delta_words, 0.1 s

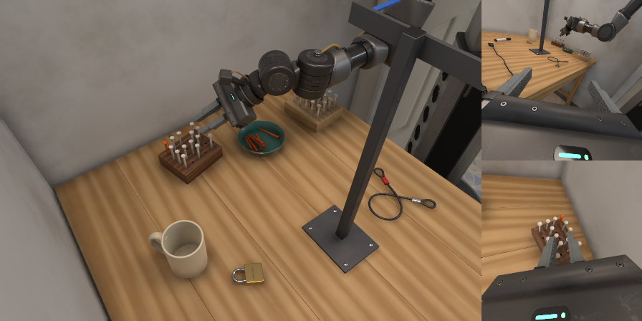R -105 560 615, -80 59 -8, -39 -42 82, 22. L 716 559 358, -95 7 32, 31 -4 95, 110. Camera 683, -2 75 66, 100 3 0

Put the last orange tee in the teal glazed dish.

R left 54 down 3 near 9 tipnear 13 cw 11 tipright 2 L right 0
